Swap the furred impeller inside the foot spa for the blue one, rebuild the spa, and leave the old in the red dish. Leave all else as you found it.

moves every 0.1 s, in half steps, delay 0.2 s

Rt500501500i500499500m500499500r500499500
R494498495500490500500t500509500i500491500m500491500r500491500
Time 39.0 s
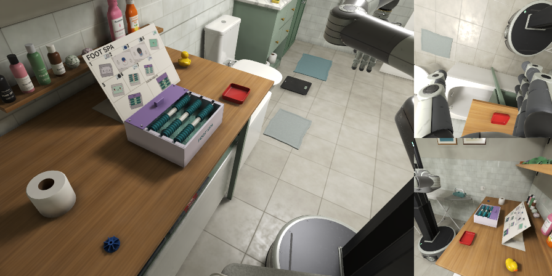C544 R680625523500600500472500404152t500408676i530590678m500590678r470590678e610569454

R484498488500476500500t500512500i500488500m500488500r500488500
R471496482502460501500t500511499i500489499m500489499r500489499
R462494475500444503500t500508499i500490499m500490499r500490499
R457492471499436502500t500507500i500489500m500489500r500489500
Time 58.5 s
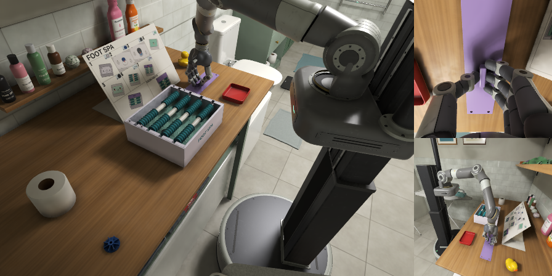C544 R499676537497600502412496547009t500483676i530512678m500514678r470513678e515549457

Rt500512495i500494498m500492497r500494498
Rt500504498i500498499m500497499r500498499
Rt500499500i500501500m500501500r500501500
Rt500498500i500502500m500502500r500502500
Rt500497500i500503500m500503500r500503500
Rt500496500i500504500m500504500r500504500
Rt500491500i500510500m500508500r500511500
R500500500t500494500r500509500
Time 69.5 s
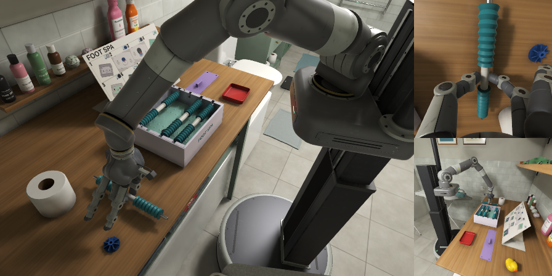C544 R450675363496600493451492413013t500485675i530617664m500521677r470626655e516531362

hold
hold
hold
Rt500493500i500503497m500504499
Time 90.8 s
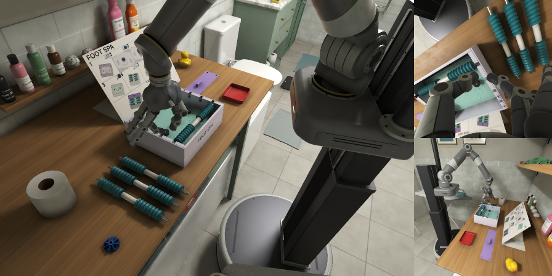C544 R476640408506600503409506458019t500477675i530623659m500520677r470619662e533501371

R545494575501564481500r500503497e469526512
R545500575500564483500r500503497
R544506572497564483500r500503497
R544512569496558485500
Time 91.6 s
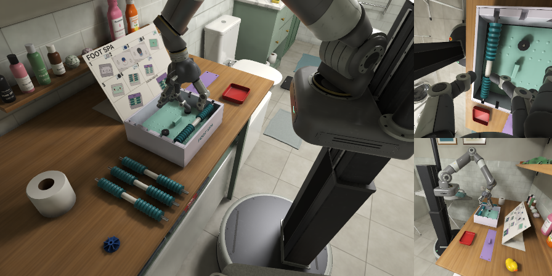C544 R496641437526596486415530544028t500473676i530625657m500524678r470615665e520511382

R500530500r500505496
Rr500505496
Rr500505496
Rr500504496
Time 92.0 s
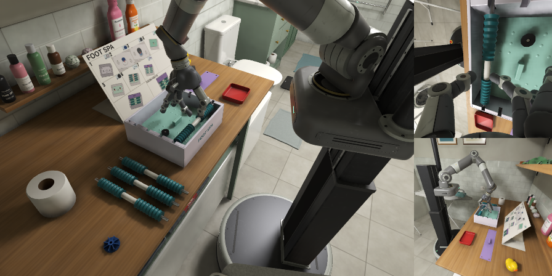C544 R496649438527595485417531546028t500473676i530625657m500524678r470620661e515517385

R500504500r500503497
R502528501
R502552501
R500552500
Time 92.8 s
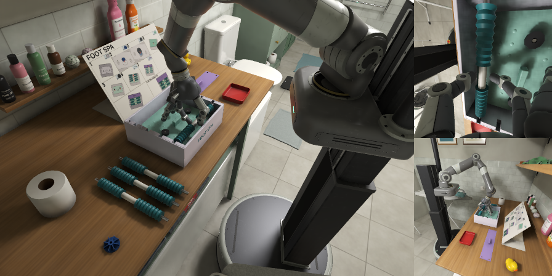C544 R497660438527595485417531546028t500473676i530625657m500524678r470624657e510524387

hold
Rt500507500i500501499m500491497r500502498
R500500500
Rt500508500m500491497
Rt500506500i500501499m500492498
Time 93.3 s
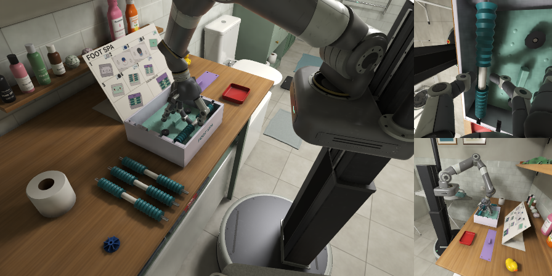C544 R497660438527595485417531546022t500476676i530625656m500521677r470625656e511524387

Rt500508499m500492497
Rt500508499
Rt500509499
Rt500510498
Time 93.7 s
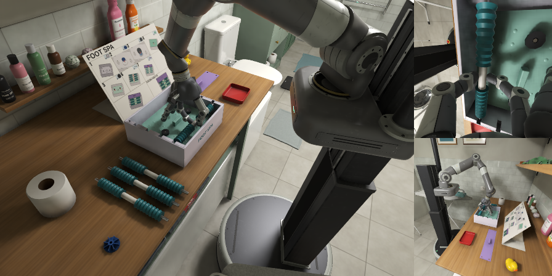C544 R497660438527595485417531546013t500480677i530626655m500517676r470626655e511524387

Rt500512497
Rt500513495
hold
hold
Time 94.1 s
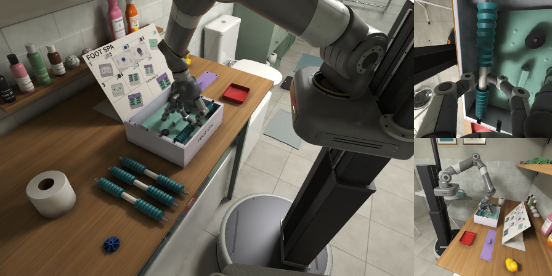C544 R497659438527595485417531546013t500482677i530626655m500518676r470626655e511524387

R499474502
R497442500e523464489
R497422500e531454485
R496418499
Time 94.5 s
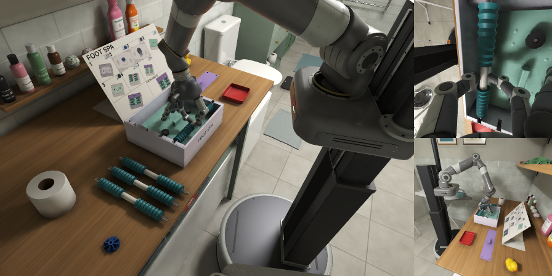C544 R497656438527595485417531546013t500484677i530626655m500519676r470626655e513520385

R479432495502502501500
R455452490502502504500
R421472479504500508500
R393482474507500510500e493520475
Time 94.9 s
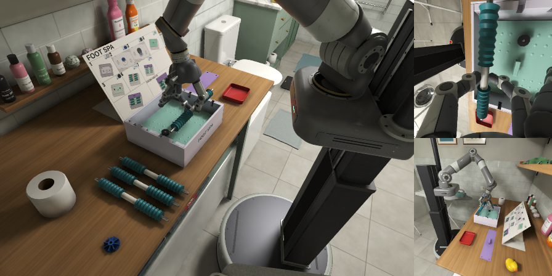C544 R495641438525596486417529547013t500485676i530626655m500521677r470626655e519512384

R382492468508500513500e487532473
R380500467508500516500e484534478
R379508469508500516500e480540483
R378512470507498518500e478546486
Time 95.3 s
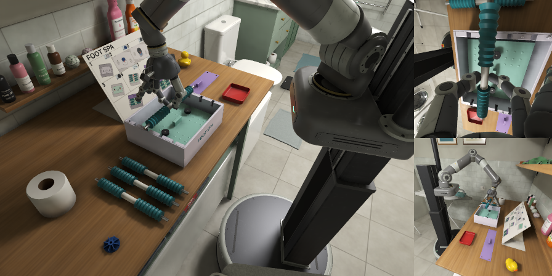C544 R470636431517598491415519548013t500485676i530626655m500521677r470626655e517517378

R378516470507498518500
R379518469507500518500
R379524469509502519500
R382528471509500519500
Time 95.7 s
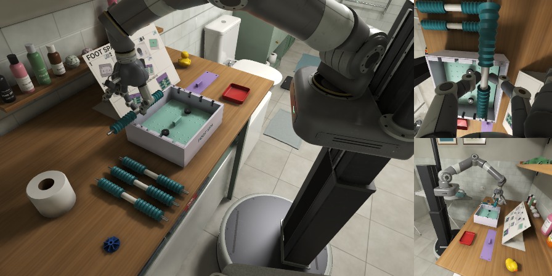C544 R446639426507600496413508548013t500485676i530626655m500521677r470626655e512526376

R399534476507500515500e475572504
R420540481505500514500
R453548490
R482556497
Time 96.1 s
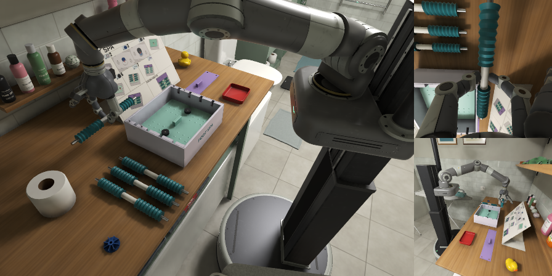C544 R420645419497600502413497549013t500485676i530626655m500521677r470626655e506541378

R496574502
R499586502
R500582503500500503500
R500562503
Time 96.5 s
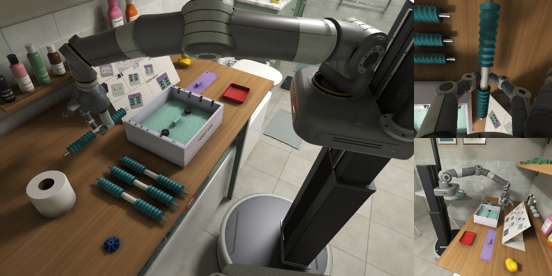C544 R414658417494600503413493549013t500485676i530626655m500521677r470626655e503553380

R502532501
hold
hold
hold
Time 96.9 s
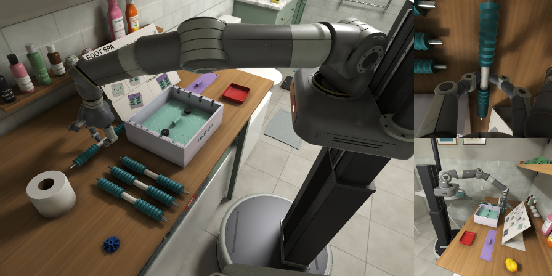C544 R414672418493600503413492549013t500485676i530626655m500521677r470626655e502561382

R502500501
R503506500
R504514498
R504520498e499520494
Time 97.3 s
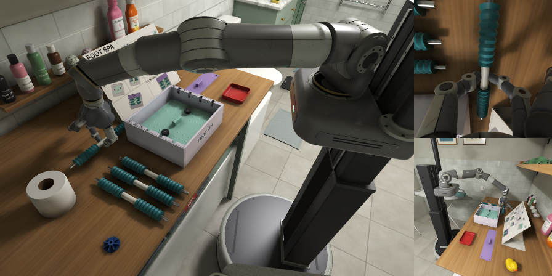C544 R414672418493600503413492549013t500485676i530626655m500521677r470626655e502560382

R503522500e498518499
R500518500e498514503
R500508500
hold
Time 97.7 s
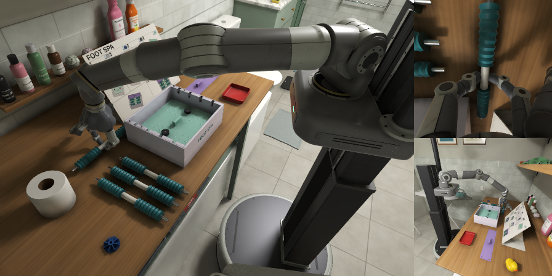C544 R415676417493600503413492549013t500485676i530626655m500521677r470626655e501564381

hold
hold
Rt500494499m500504499
Rt500495498
Rt500495498
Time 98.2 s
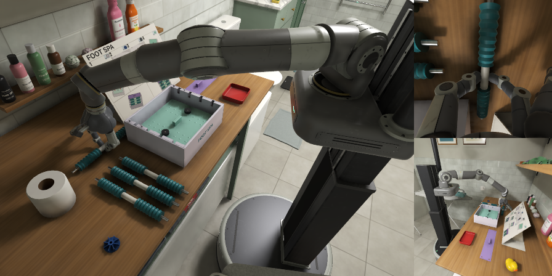C544 R415677417493600503413492549013t500485676i530626655m500521677r470626655e501564381

Rt500493499m500505500
Rt500495501m500507501
Rt500497502m500506502
hold
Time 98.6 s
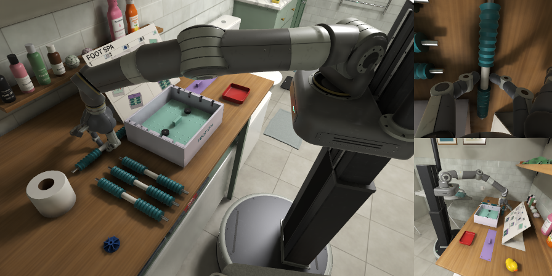C544 R415677417493600503413492549024t500479674i530626655m500526676r470626655e501564381

hold
hold
hold
R500476500
R500450500
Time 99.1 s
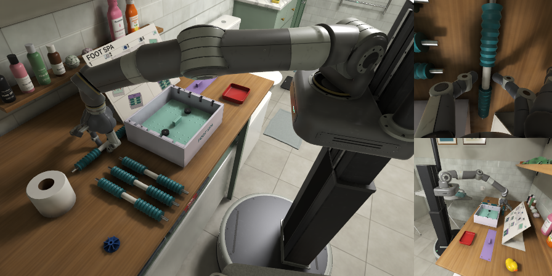C544 R415677417493600503413492549031t500477676i530626655m500531678r470626655e501564381

R502442501
R503452500
R500474500
hold
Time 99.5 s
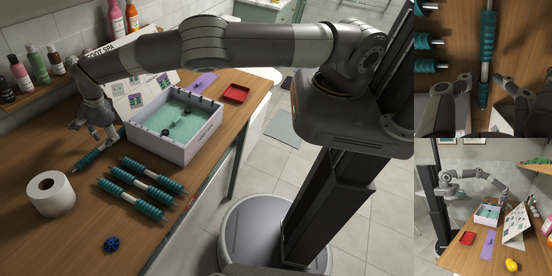C544 R415668417492600503413492549031t500477676i530626655m500531678r470626655e502558380

hold
hold
hold
Rt500490504i500495505m500508503r500495505
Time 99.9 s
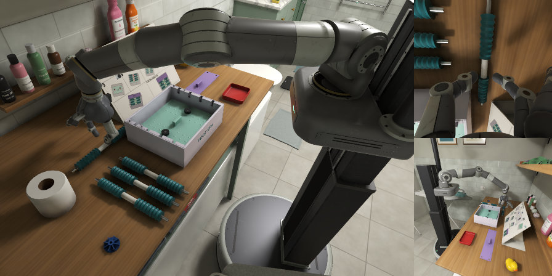C544 R415665417493600503413492549031t500477676i530626655m500531678r470626655e503556380

Rt500470507i500484513m500524505r500484513
Rt500445504i500475517m500547503r500472519
Rt500441497i500474516m500547499r500472517
Rt500454493i500480511m500534496r500479511
Rt500476494i500486507m500518496r500488506
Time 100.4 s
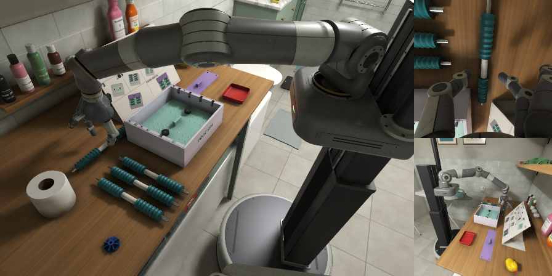C544 R415665417493600503413492549096t500444683i530608669m500563683r470607670e503556380

Rt500489496m500509497
Rt500495498
R500496500t500500499i500494501m500498499r500494501
R502482501t500509499i500487500m500489500r500487500
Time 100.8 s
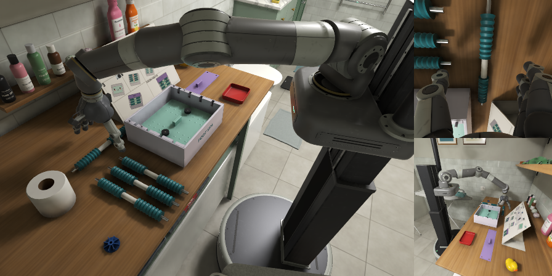C544 R415665417493600503413492549152t500411677i530592677m500588679r470592678e503556380

R504466501t500511500m500488500
R513452502500502500500t500510499i500490499m500489499r500490499
R527444507501504498500t500508499i500489499m500490499r500490499
R542440511501508498500t500506499i500488500m500489500r500489500e523444472
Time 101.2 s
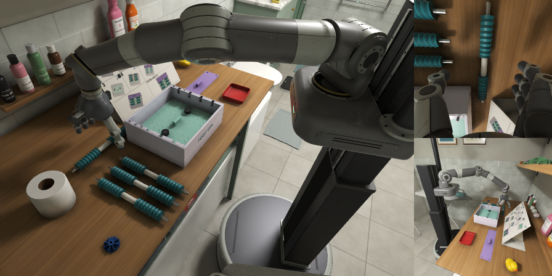C544 R415661417493600503413492549139t500417677i530580679m500580679r470580679e503553379

R555444513498510499500t500506500i500488500m500488500r500488500e527442470
R565454516500512497500t500507500i500487500m500487500r500487500
R572462520500514497500t500508500i500488500m500488500r500488500
R577472519500514497500t500508500i500488500m500488500r500488500
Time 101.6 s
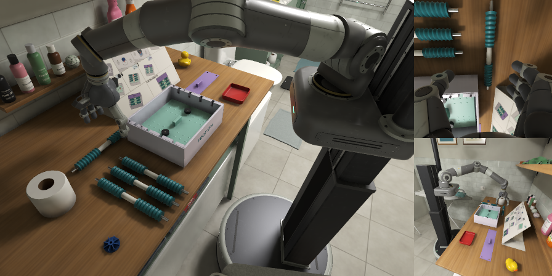C544 R424649419493600503416492553119t500425676i530567678m500567678r470568678e508540373

R579476521500514497500t500509499i500487500m500488500r500488500
R579482521500514497500t500510500i500488500m500488500r500488500
R581488522501516496500t500511500i500488500m500488500r500488500e526468482
R582496520501516496500t500511500i500488500m500488500r500488500e523474482
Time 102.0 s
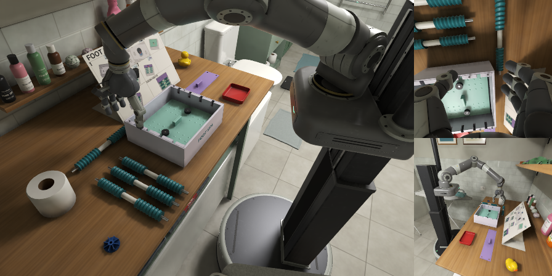C544 R443641424493600504423492563093t500435676i530551678m500551678r470552678e517524368

R580502519500516497500t500511500i500488500m500488500r500488500e523472489
R573508519500514497500t500510500i500489500m500489500r500489500e516480495
R561514518500512497500t500512500i500495500m500495500r500495500e510488497
R543520512500508497500t500512500i500496500m500496500r500495500e501498498
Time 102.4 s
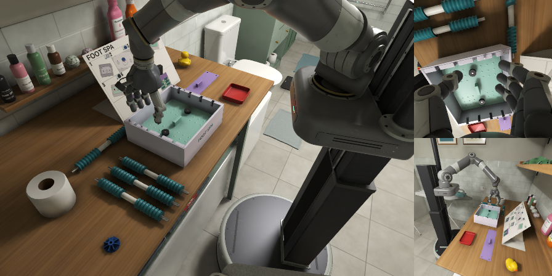C544 R460641429495600504431494572068t500446676i530537678m500537678r470538678e522518365

R527522507t500512500e496506499
R512526504501502498500t500512500r500498500
R503526500500502500500t500503500i500498500m500497500r500498500
R501516498t500503500i500500501m500499500r500499500
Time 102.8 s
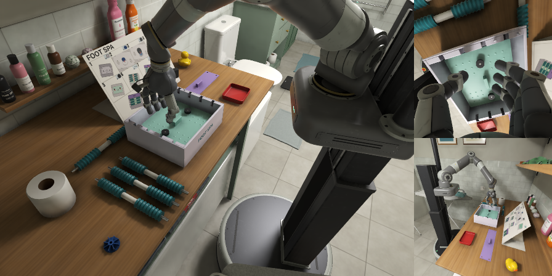C544 R469644431496600504434494575052t500457676i530532678m500532678r470532678e522518365

R500504500t500503499i500499500m500499500
Rt500509498i500496499m500497499r500496499
Rt500502499i500499499m500500499r500499500
Rt500504500i500495500m500502500
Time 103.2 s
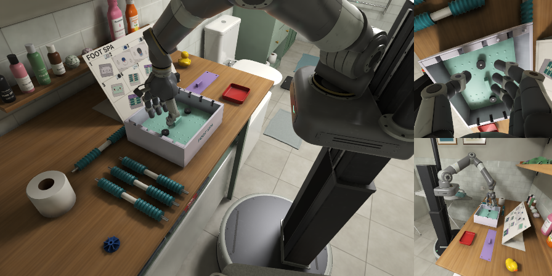C544 R469648431496600504435494576044t500464676i530531678m500531678r470531678e520520366

Rt500502501i500496501
Rr500501500
Ri500496501
Ri500495500
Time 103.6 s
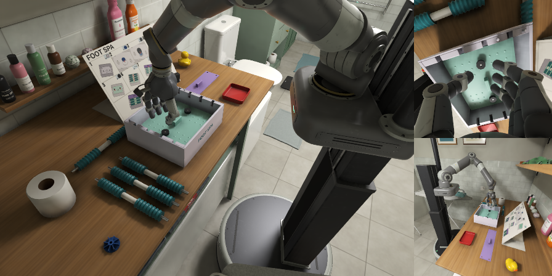C544 R469648431496600504435494576040t500468676i530526678m500532678r470530678e521520366

Ri500495500
Ri500494499
Ri500494499
Ri500496500
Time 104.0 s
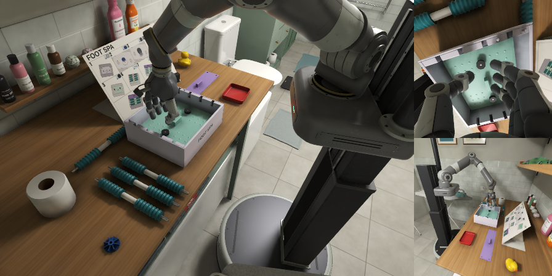C544 R469648431496600504435494576040t500469676i530522679m500532678r470530678e521520366

hold
hold
R500524500
R500550500
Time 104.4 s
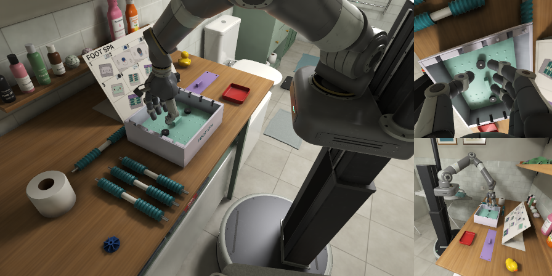C544 R469648431496600504435494576040t500469676i530517678m500532678r470530678e521520366

R500562500
R500560500
R502548501e483536500
R500534500e488526499
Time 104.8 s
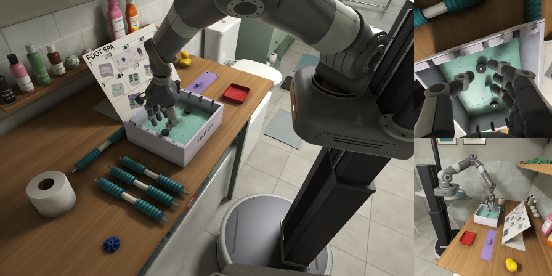C544 R469657431497600504435495576040t500469676i530517678m500532678r470530678e517525367

R500518497
hold
R502500501
hold
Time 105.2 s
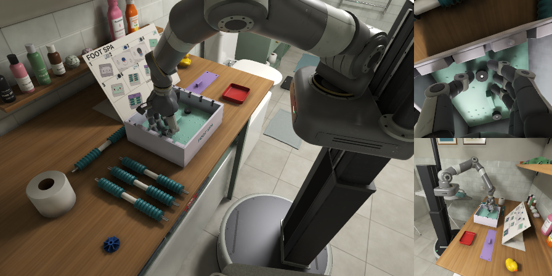C544 R469665431497600504435495576040t500469676i530517678m500532678r470530678e514531367

R500500503
R502500514
R506500526
R505500531
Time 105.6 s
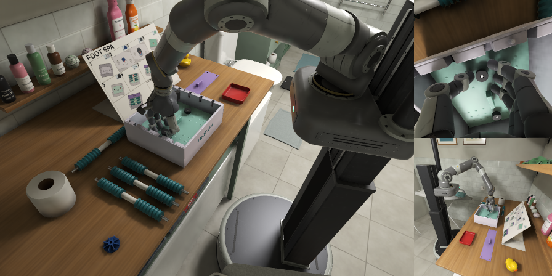C544 R469665431496600504435494576040t500469676i530517678m500532678r470530678e514531368

R502498531t500503499
R494498528t500506498
R488500526t500508498
R481500523500500500500t500510497
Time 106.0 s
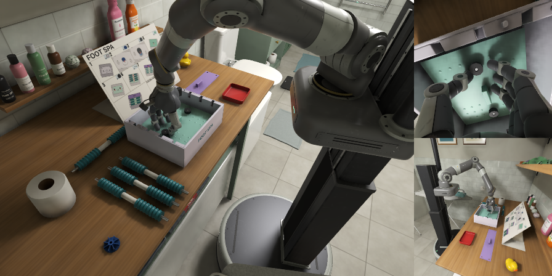C544 R470665437496600504435495576042t500467676i530517678m500532678r470530678e512530372

R474500516t500511497
R471500506t500508498
R474500498500500500500t500501501
R476500495t500495502
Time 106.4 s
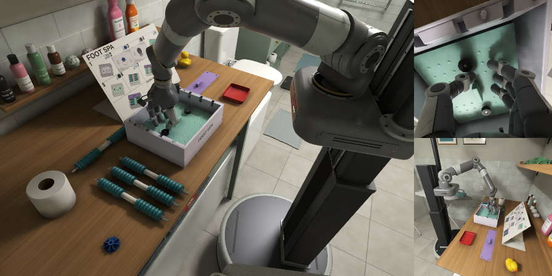C544 R466665442497600504435495576033t500476674i530517678m500532678r470530678e510533376

R478500489t500493502
R482500484t500494501e501512486
R485500479t500489502
R490500476t500486502
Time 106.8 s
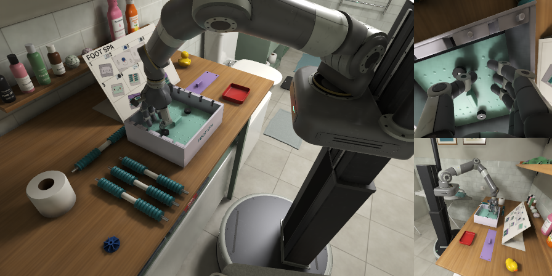C544 R461665441497600504435495576034t500475675i530517678m500532678r470530678e509535375

R496502472t500483503
R506502472t500482503
R514502473t500483503
R524502480t500487502
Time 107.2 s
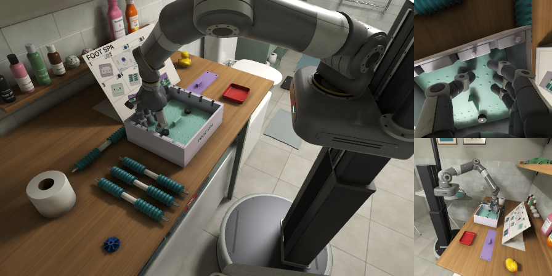C544 R458665436497600504435495576039t500470675i530517678m500532678r470530678e510536372

R527500487t500499500
R525500493t500510499
R523500499t500512498
R522500506t500511498
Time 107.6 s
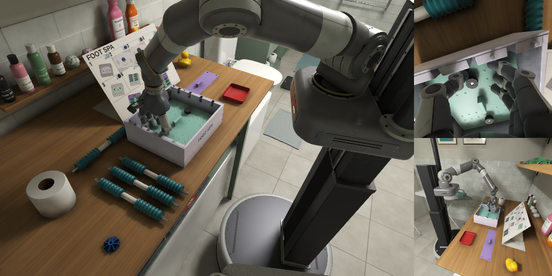C544 R462665431497600504435495576053t500456678i530517678m500532678r470530678e512534369

R521500513t500509498
R519498519t500513497
R515498521t500516496
R511500525t500517495e496502509
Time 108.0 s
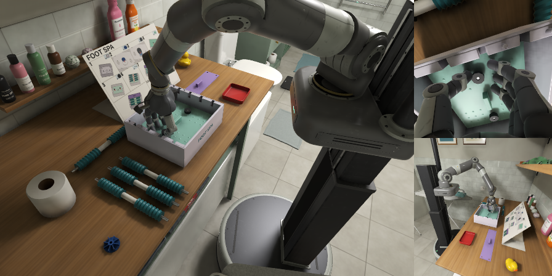C544 R468665432497600504435495576044t500465676i530517678m500532678r470530678e513531370

R505500531t500517495
R494498532
R483498530t500512497
R477500521t500503500
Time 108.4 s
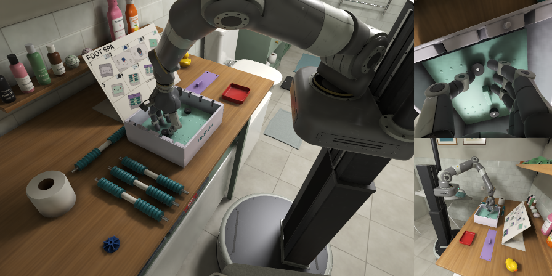C544 R471665436497600504434495575037t500472675i530517678m500532678r470530678e512531371

R477502515t500491503
R477500508t500488503
R476498502
R476500495t500492502
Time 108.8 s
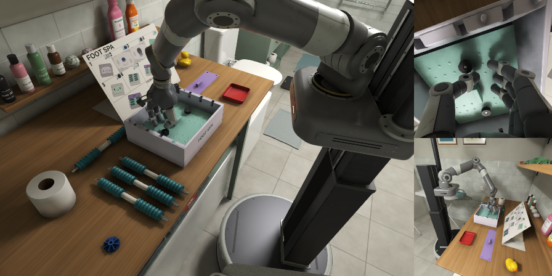C544 R467665441497600504435495575029t500480673i530517678m500532678r470530678e510533375

R475500487t500490502
R480502480t500487503
R485502477t500484503
R493502472t500483503
